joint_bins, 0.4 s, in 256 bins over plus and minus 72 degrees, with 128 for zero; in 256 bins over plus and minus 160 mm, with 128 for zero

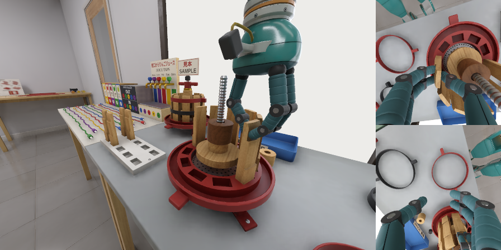R joints 100 63 -72 118 103 -90 -69, 386 -144 213, 0 0 -100, -82 57 0, 44, tips 0 -31 145, 12 30 146, -12 30 147. L joints 106 45 -83 101 -76 80 135, 423 35 174, -3 -4 -100, 53 85 -5, 4, tips 0 10 144, 12 -12 146, -12 -11 146. Torso joints 477. Base. Head 27 20. Camera 191 42 252, 84 43 -34, 45 -89 0

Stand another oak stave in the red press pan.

128 128 128 128 128 128 128 91 128 128 128 128 128 128 128 128 128 128 128 128 128 128 128 128 29 128 155 142 128 103 140 128 103 139 128 128 128 128 128 128
